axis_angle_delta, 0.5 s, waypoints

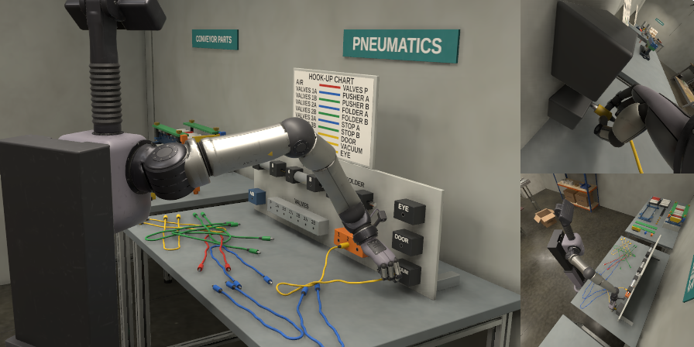R 449 -540 888, 24 -17 -95, -59 -81 0, 3, tips 14 27 90, 15 48 91, 6 38 52, -8 36 47. Base. Camera -932 -948 1488, 85 48 -23, 50 -87 1

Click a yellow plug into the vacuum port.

position: 0.0 0.0 0.0; rotation: 0.05 -0.63 0.77 0.2; gripper: 0.0; thumb: 0.5 2.3 -1.4; index: 0.5 -2.1 -1.6; middle: 0.0 0.0 0.0; ring: 0.0 0.1 -0.1
base: 0.0 0.0 0.0
